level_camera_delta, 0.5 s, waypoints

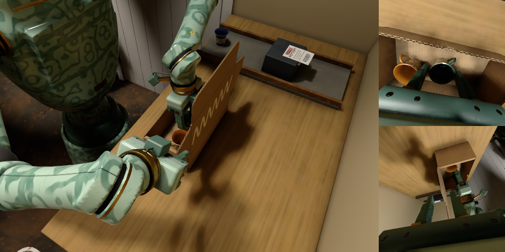R -32 456 270, 34 67 66, -87 -4 49, 37. L -6 610 480, 6 100 -4, 50 1 87, 61. Base. Camera 669, 0 81 59, 100 0 0

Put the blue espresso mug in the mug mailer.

R499500501500501500500 L515419548500500499503 B500500500
